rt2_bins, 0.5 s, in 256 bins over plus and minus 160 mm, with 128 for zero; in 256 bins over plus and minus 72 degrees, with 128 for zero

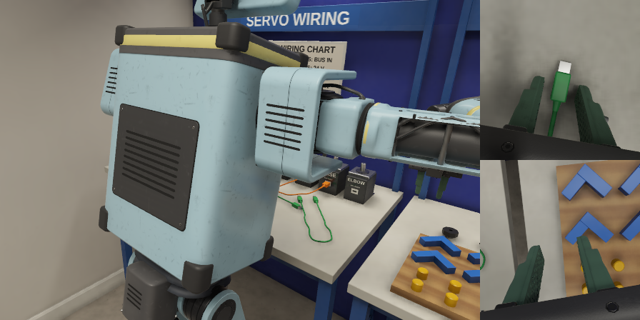R 394 -405 222, 30 5 -95, 14 -99 -1, 36. L 519 670 19, 6 50 -87, 99 -11 0, 34. Base. Camera -494 -508 566, 73 60 -34, 64 -77 2

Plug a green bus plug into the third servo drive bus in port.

0 128 128 128 128 128 128 171 128 128 127 128 128 128 255 128 128 128
